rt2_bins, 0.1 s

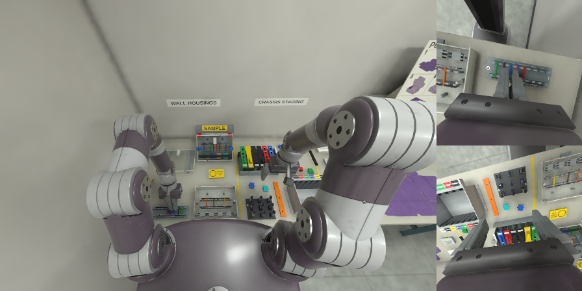R 321 -238 255, 0 0 -100, 0 100 0, 94. L 258 214 71, -43 -2 -90, -3 100 -1, 9. Base. Head 0 52. Camera 18 0 846, 62 0 -78, 0 -100 0

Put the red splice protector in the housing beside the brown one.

0 128 128 128 128 128 128 0 126 136 124 129 128 129 229 128 128 128 128 128
